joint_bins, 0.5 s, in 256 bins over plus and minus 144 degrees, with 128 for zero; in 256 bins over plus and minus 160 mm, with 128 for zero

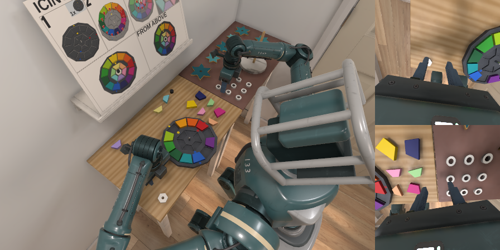R joints 93 69 -74 118 -81 105 -139, 381 -301 84, 1 1 -100, 16 -99 -1, 50. L joints 98 56 -77 124 105 -103 70, 353 203 96, 1 -1 -100, -2 -100 1, 43. Torso joints 243. Base. Camera 124 359 819, 31 -45 -84, -80 -59 2

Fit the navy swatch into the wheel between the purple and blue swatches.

125 113 125 114 121 124 145 117 126 144 130 127 126 125 110 101 128 128 128 128
